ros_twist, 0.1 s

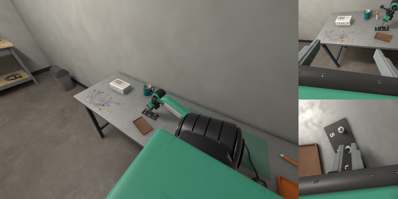R 459 -601 59, 36 -9 -93, -24 -97 0, 13. L 538 79 504, 33 -87 -37, -91 -19 -37, 110. Camera 102 -70 728, 43 -61 -66, -82 -58 0

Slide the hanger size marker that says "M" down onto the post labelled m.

right_twist: {linear: {x: -0.005, y: 0.002, z: -0.074}, angular: {x: 0.00, y: 0.00, z: 0.00}}
right_gripper: {position: 0.000}
left_twist: {linear: {x: 0.000, y: 0.000, z: 0.000}, angular: {x: 0.00, y: 0.00, z: 0.00}}
left_gripper: {position: 0.110}
